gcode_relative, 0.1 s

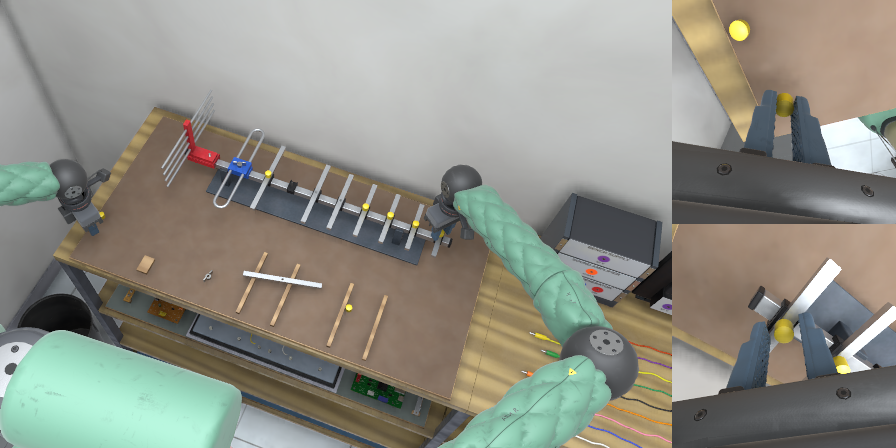R 894 -117 129, 0 0 -100, -86 50 0, 27. L 470 637 73, 0 0 -100, -34 -94 0, 15. Camera 48 -202 1455, 47 21 -86, 50 -86 7

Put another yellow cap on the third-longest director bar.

T1 G91 G1 X0.0 Y-0.1 Z2.3
T2 G91 G1 X10.3 Y-12.3 Z15.6 A0.0 B-0.1 C-0.5 S0.0
